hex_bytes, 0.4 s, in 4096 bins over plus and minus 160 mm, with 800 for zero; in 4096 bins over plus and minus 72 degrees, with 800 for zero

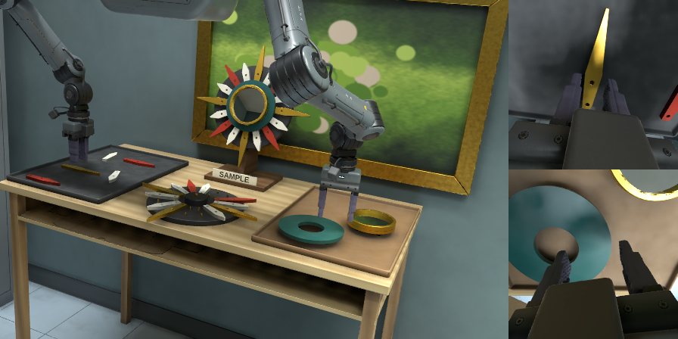R 252 481 1284, 0 100 0, 98 0 -21, 65. L -528 506 1678, 0 100 0, -40 0 -92, 31. Base. Camera 1358, 2 28 96, 100 -9 0

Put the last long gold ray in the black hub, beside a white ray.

8008008008008008004DD8037FD95F800800800AA6800800800
